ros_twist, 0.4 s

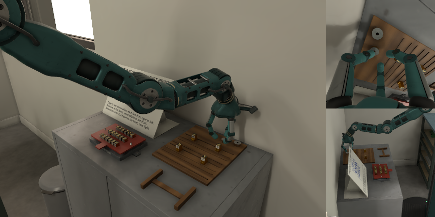R 686 6 943, 0 0 -100, -98 -20 0, 33, tips 0 -26 152, 21 12 153, -21 12 152. Base. Camera 89 -520 1426, 49 76 -43, 84 -54 0

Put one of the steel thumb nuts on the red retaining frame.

twist: {linear: {x: 0.000, y: 0.000, z: 0.000}, angular: {x: 0.00, y: 0.00, z: 0.00}}
gripper: {position: 0.044}
thumb: {thumb_x: 0.000, thumb_y: -0.026, thumb_z: 0.001}
index: {index_x: 0.000, index_y: 0.000, index_z: 0.000}
middle: {middle_x: 0.000, middle_y: 0.000, middle_z: 0.000}
cmd_vel: {linear: {x: 0.000, y: 0.000}, angular: {z: 0.000}}
